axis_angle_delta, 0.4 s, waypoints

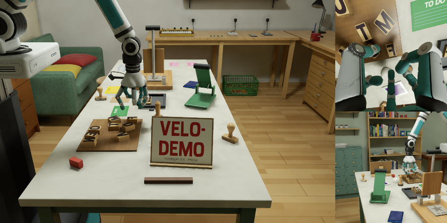R 528 23 95, 0 0 -100, 91 41 0, 50, tips 0 -53 147, 25 -8 109, 13 18 146, -13 18 147, -25 -8 108. Base. Camera 688 -1095 558, -2 91 -40, 100 2 0

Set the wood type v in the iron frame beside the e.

position: -2.2 -13.3 -1.7; rotation: -0.03 0.01 1.00 9.5; gripper: 5.0; thumb: 0.0 0.0 0.0; index: 0.0 0.1 0.0; middle: 0.0 0.0 0.0; ring: 0.0 0.0 0.0; little: 0.0 0.0 0.0
base: 0.0 0.0 0.0
